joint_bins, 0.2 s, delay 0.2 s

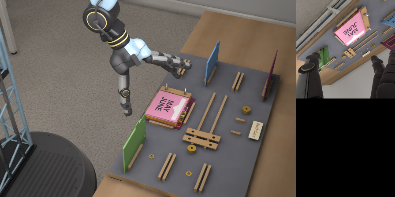R joints 5 63 -3 129 -9 -42 -40, 600 -54 161, 49 1 -87, 63 69 36, 152, tips 0 -92 176, 30 125 157, 0 91 178, -30 124 157. Torso joints 851. Camera 867 -978 1002, -21 71 -67, 96 28 -1

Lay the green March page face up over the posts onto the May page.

124 137 116 132 127 100 110 255 128 128 128 128 128 128 128 128 128 128 128 128 128
